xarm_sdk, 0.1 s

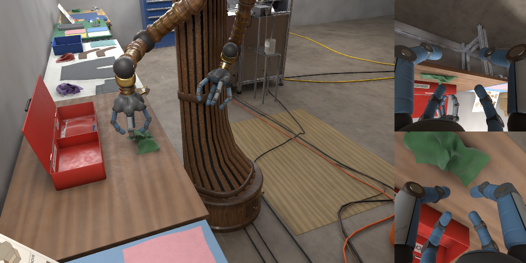R -119 -681 974, -7 3 -100, 60 -80 -7, 60, tips 0 -40 179, 40 0 179, 0 39 179, -40 0 179. L 55 -262 959, -13 -58 -81, 81 41 -42, 99, tips 0 60 179, 59 0 179, 0 -59 179, -60 0 179. Base. Camera 654 -1505 1599, -42 75 -51, 88 47 -3
right.set_servo_cartesian([-119.4, -680.9, 974.1, -175.9, 2.1, 37.2])
right.set_gripper_position(259)
right.move_thumb(0.0, -39.8, 179.0)
right.move_index(39.6, -0.1, 178.9)
right.move_middle(0.2, 39.4, 179.2)
right.move_ring(-39.7, 0.1, 178.9)
left.set_servo_cartesian([55.2, -262.0, 959.3, -152.7, 24.6, 128.7])
left.set_gripper_position(432)
left.move_thumb(0.0, 59.8, 178.9)
left.move_index(59.3, 0.1, 178.7)
left.move_middle(0.0, -59.2, 178.8)
left.move_ring(-59.7, 0.0, 178.8)
base.move(0.0, 0.0, 0.0)

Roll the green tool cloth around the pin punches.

right.set_servo_cartesian([-128.9, -668.4, 974.3, -178.7, 0.4, 44.1])
right.set_gripper_position(258)
right.move_thumb(0.0, -39.5, 179.6)
right.move_index(39.8, -0.1, 179.2)
right.move_middle(0.2, 39.3, 179.4)
right.move_ring(-39.7, 0.1, 179.2)
left.set_servo_cartesian([55.2, -261.8, 959.1, -152.7, 24.6, 128.7])
left.set_gripper_position(433)
left.move_thumb(0.0, 60.1, 178.9)
left.move_index(59.5, 0.1, 178.7)
left.move_middle(0.0, -59.5, 178.8)
left.move_ring(-60.2, 0.0, 178.8)
base.move(0.1, -0.1, 0.0)
